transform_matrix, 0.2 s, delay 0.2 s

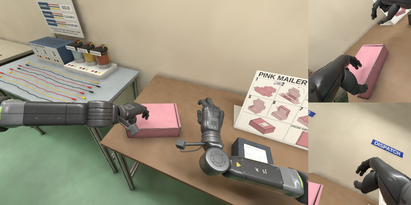R 468 -195 184, 89 -6 -46, 44 -20 87, 21, tips 15 29 124, 24 65 125, 6 65 125, -10 40 67, -22 39 60. L 435 60 127, 15 -10 -98, -82 55 -18, 57, tips 15 -11 124, 24 -83 126, 6 -83 126, -10 -41 66, -22 -39 59. Base. Head 0 42. Camera 82 -1 574, 73 0 -68, 0 -100 0
right matrix: 0.147 0.442 0.885 0.468 0.977 -0.202 -0.062 -0.195 0.151 0.874 -0.461 0.184; gripper: 0.021; thumb: 0.015 0.029 0.124; index: 0.024 0.065 0.125; middle: 0.006 0.065 0.125; ring: -0.010 0.040 0.067; little: -0.022 0.039 0.060
left matrix: -0.559 -0.816 0.146 0.435 -0.829 0.550 -0.104 0.060 0.005 -0.179 -0.984 0.127; gripper: 0.057; thumb: 0.015 -0.011 0.124; index: 0.024 -0.083 0.126; middle: 0.006 -0.083 0.126; ring: -0.010 -0.041 0.066; little: -0.022 -0.039 0.059
base: 0.000 0.000 0.000
head: -0.001 0.734

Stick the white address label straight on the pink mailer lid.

right matrix: 0.147 0.441 0.885 0.469 0.977 -0.202 -0.062 -0.196 0.152 0.874 -0.461 0.183; little: -0.021 0.039 0.060
left matrix: -0.560 -0.816 0.146 0.437 -0.829 0.550 -0.105 0.059 0.005 -0.180 -0.984 0.127; thumb: 0.015 -0.011 0.125; ring: -0.010 -0.041 0.065; little: -0.021 -0.039 0.059
base: -0.003 0.004 -0.027
